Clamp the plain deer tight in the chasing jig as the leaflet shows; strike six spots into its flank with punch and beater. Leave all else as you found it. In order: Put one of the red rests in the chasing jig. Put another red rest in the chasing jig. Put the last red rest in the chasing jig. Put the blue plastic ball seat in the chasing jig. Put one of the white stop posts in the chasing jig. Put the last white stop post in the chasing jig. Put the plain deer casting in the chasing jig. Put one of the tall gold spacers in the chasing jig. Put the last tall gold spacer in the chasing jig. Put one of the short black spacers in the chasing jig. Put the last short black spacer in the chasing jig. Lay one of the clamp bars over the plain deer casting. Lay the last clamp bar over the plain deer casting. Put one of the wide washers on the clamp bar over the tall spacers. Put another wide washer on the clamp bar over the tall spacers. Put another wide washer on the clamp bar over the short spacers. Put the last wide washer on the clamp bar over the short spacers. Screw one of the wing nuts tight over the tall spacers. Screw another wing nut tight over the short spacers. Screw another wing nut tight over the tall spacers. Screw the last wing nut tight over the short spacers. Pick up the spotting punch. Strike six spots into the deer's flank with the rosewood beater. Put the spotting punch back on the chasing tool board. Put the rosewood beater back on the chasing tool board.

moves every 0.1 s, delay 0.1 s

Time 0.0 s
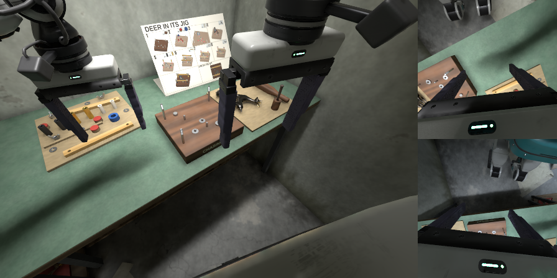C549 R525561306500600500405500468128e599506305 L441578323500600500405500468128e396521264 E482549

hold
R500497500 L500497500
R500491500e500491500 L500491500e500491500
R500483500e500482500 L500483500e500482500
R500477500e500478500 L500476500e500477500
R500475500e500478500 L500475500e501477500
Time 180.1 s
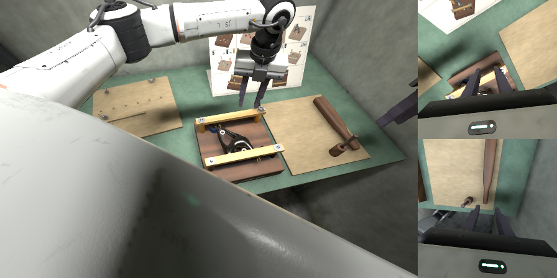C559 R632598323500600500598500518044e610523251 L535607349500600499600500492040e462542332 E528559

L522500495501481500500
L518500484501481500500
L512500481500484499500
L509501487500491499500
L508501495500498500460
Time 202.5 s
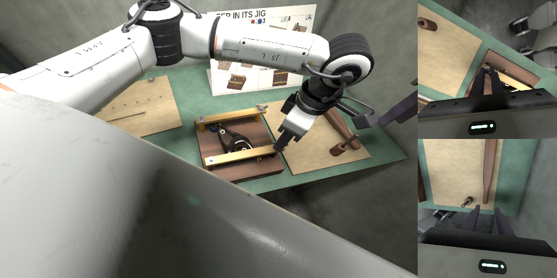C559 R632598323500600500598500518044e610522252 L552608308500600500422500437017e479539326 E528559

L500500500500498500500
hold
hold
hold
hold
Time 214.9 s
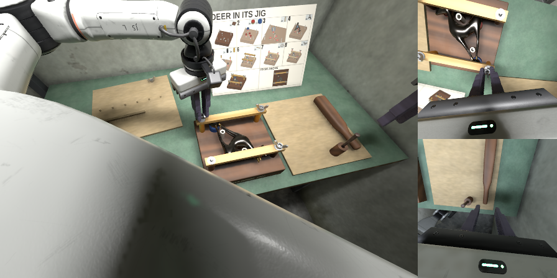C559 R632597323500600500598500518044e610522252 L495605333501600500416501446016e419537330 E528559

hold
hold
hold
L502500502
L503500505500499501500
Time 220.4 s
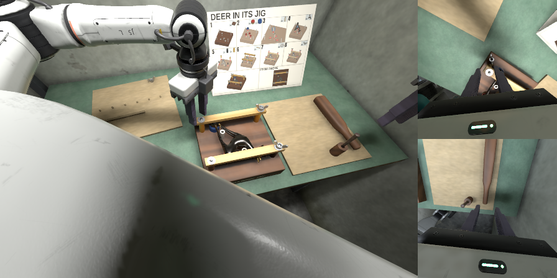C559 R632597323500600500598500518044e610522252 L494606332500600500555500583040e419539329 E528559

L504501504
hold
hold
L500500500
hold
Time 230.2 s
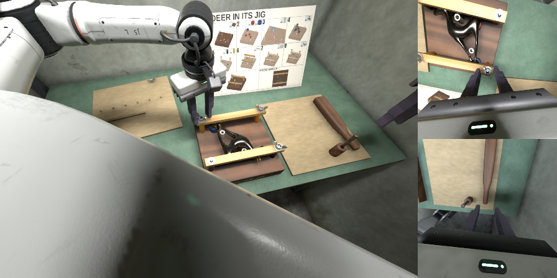C559 R632598323500600500598500518044e610523252 L496607333500600500416500446040e421538330 E528559

L492499520500484500500
L499500522500481500500
L510501520500481500500
L517500510500480500500
L518500499501480499500
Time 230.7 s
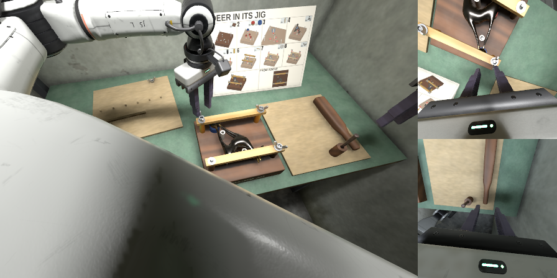C559 R632598323500600500598500518044e610523252 L497606343499600500436499423040e424539331 E528559

L517500491501481499500
L515500487500481499500
L505500482500480500500e502498501
L492501480500480500500
L481500486500481500500
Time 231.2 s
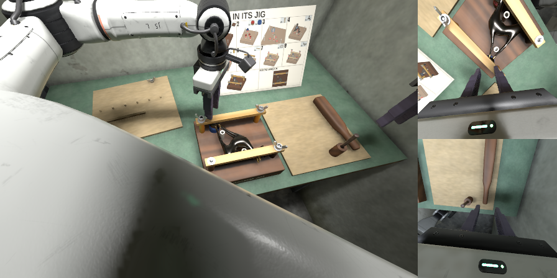C559 R632598323500600499598500518044e610522251 L502605336500600501468501405039e426538331 E528559

L474500495500481500500
L472500502500480500500
L472501505499480501500
L480501514499481500500
L490500521500481500500
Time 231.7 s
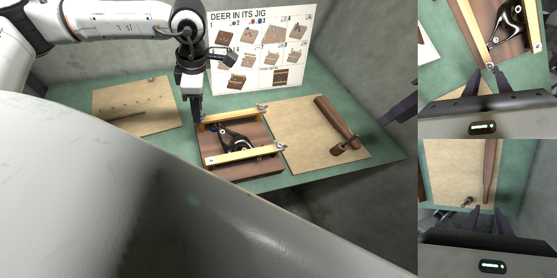C559 R632597323500600500598500518044e610522252 L489605336500600500505500400040e414538327 E528559

L502500519500480501500
L512500514500480501500
L518500508501481500500
L520500505501481499500
L517500492501481500500
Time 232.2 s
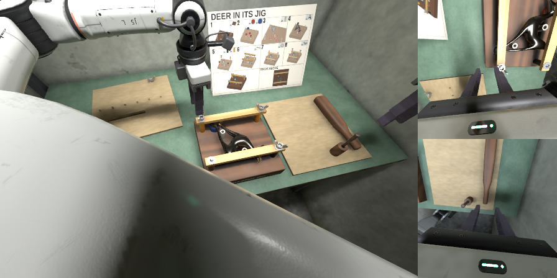C559 R632597323500600500598500518044e610522252 L493605343500600500541500409040e420538330 E528559

L510500480500481500500e506499502
L499500477500481499500e494497498
L488501477500480499500
L481501479500480500500
L478501482499481501500
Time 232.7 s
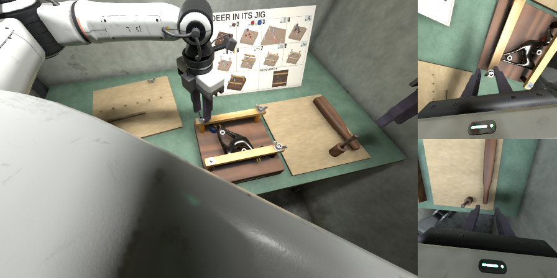C559 R632599323500600500598500518044e610523252 L493607334501600501571500430040e417539328 E528559

L477500494499481500500
L477500506500481500500
L486500513500481501500
L498500518500480501500
L506500519500480500500
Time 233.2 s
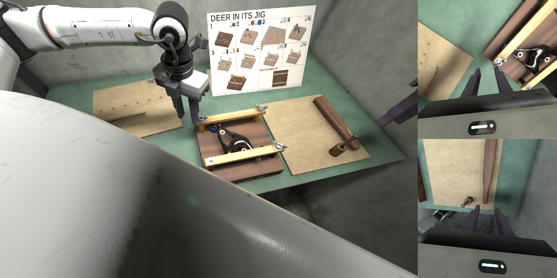C559 R632598323500600500598500518044e610523252 L484607334500600500592500460040e410539325 E528559

L509500519500480500500
L516500508500481500500
L521500496501481500500
L517500485501481500500
L510501477500481500500
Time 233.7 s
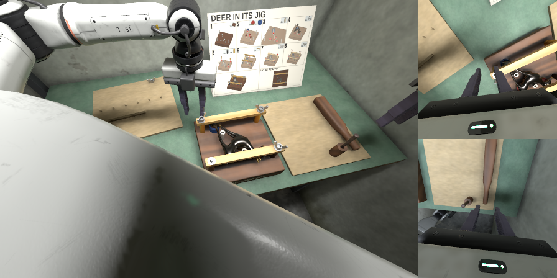C559 R632598323500600500598500518044e610523252 L491607337500600500600500496039e417540328 E528559

L505501472500481499500e502499501
L501501470500481499500e499498500
L491500477500480500500
L481500486499480500500
L480500498499481500500
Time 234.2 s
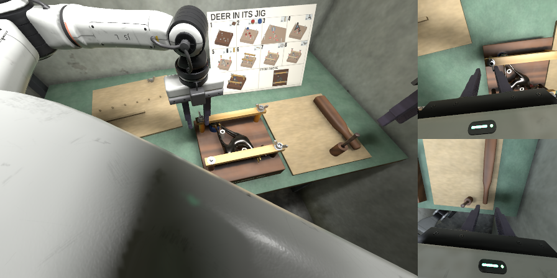C559 R632597323500600500598500518044e610522252 L491606325500600501595499533041e414539327 E528559

L484500509499481500500
L489501515499480500500
L492501518500480501500
L504500518500481501500
L517500515500481500500
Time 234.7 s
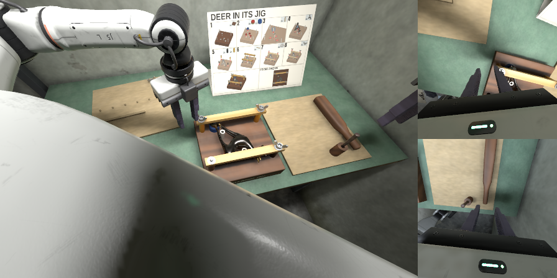C559 R632597323500600500598500518044e610522252 L484606330500600500576500564040e410539325 E528559

L524500504501480500500
L524500495501481500500
L517500496501489499500
L510501501500497499461
L503501503
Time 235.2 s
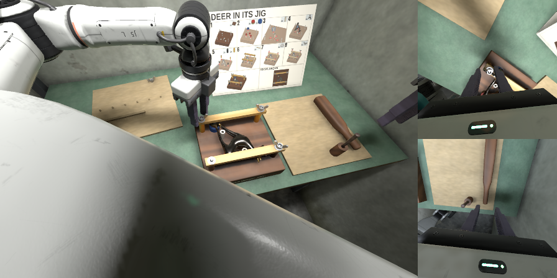C559 R632598323500600500598500518044e610522252 L494606332500600501555499584040e419540329 E528559

hold
hold
hold
hold
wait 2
L500500500500521500500e499497500
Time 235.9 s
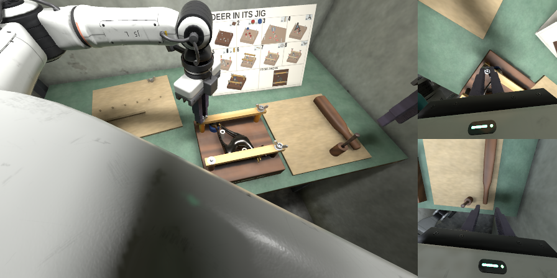C559 R632598323500600500598500518044e610522252 L495607332500600500555500584016e419540329 E528559

L500500500500542500500
L500500500500550500500
L500500500500551500500
L500500500500552500500
L500500500500551500500e499497500
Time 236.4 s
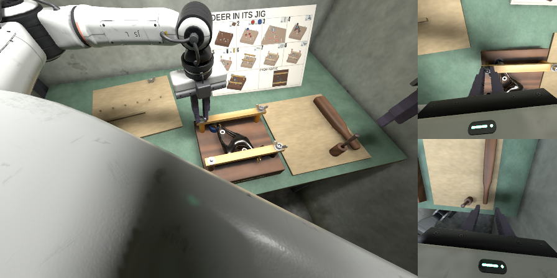C559 R632598323500600500598500518044e610523252 L495607332500600500599500515019e419540329 E528559

L500500500500540500500
L500500499500528500500
R500500500 L500500500500498500500
hold
hold
